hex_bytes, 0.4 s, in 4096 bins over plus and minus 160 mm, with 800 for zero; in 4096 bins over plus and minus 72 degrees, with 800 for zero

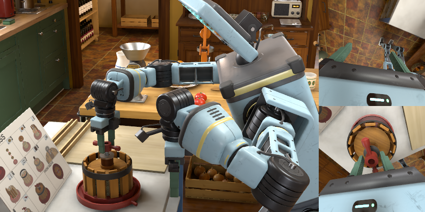R -187 755 1537, -1 100 -1, 50 1 87, 46. L 38 634 1096, 1 100 0, 6 0 100, 110. Base. Camera 944, 0 37 93, 100 0 0

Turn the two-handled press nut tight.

7FF7FD6FC800800800940800800800800800800000800800800
